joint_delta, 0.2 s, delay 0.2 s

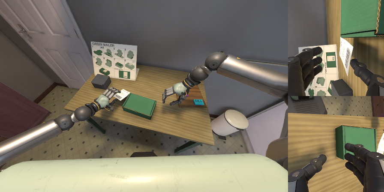R joints 80 58 -84 110 -69 20 70, 460 -165 950, -13 53 -84, 30 83 47, 38, tips 0 -30 145, 23 27 147, 0 26 147, -23 27 147. L joints 6 67 -41 124 1 -16 55, 535 181 922, 76 -53 -37, -30 21 -93, 60, tips 0 40 145, 23 -38 147, 0 -38 147, -23 -38 147. Torso joints 741. Base. Camera 128 -2 1459, 59 -2 -80, -3 -100 0

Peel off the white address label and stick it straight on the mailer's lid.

R479463509504529451576484t500508500i500490500m500491500r500490500 L505509506515492489513501t500500500i500500500m500499500r500500500
